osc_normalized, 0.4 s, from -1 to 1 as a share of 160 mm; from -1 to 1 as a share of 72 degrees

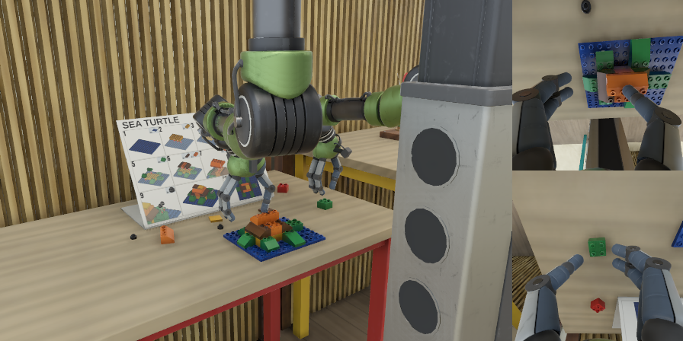R 529 -162 64, 0 0 -100, -31 95 0, 41, tips 0 -30 145, 12 29 147, -12 29 147. L 411 129 81, 0 1 -100, 4 -100 -1, 73, tips 0 46 145, 12 -45 147, -12 -44 146. Base. Camera -451 475 438, 88 -38 -27, -40 -92 -1

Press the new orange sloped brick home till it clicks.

[-0.002, -0.001, 0.002, 0.000, 0.000, 0.000, 0.34, 0.000, 0.000, 0.000, 0.000, 0.000, 0.000, 0.000, 0.000, 0.000, -0.013, 0.004, -0.048, 0.018, 0.006, -0.001, -0.16, 0.000, 0.000, 0.000, 0.000, 0.000, 0.000, 0.000, 0.000, 0.000, 0.000, 0.000, 0.000]
